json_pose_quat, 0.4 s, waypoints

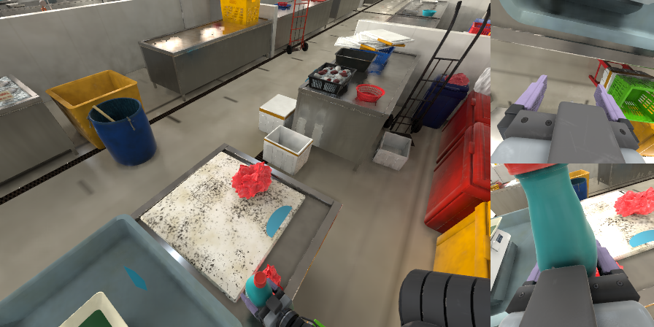R 310 -239 832, 93 -16 -34, -17 -99 0, 74. L 173 281 805, 0 0 -100, 0 -100 0, 94. Base. Head -52 45. Camera 210 -64 1603, 44 -56 -71, -79 -62 0
{"right": {"position": [0.310, -0.239, 0.832], "rotation": [0.047, 0.817, -0.070, 0.571], "gripper": 0.074}, "left": {"position": [0.173, 0.281, 0.805], "rotation": [0.000, -1.000, 0.000, 0.000], "gripper": 0.094}, "base": [0.000, 0.000, 0.000], "head": [-0.906, 0.786]}

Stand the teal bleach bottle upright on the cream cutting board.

{"right": {"position": [0.445, -0.332, 0.834], "rotation": [0.110, 0.804, -0.155, 0.564], "gripper": 0.064}}
